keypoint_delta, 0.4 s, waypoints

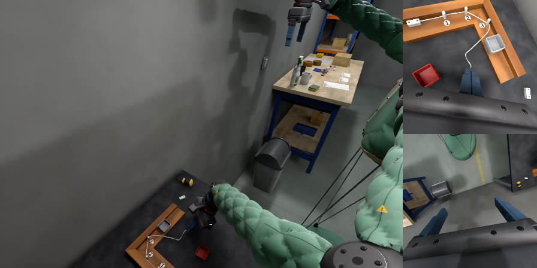R 392 171 913, 0 100 0, -67 0 -74, 110. L -43 754 416, -54 82 -19, -34 -1 94, 0. Camera 789, 0 58 81, 100 0 0

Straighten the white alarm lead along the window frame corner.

L547525486436438517429438515
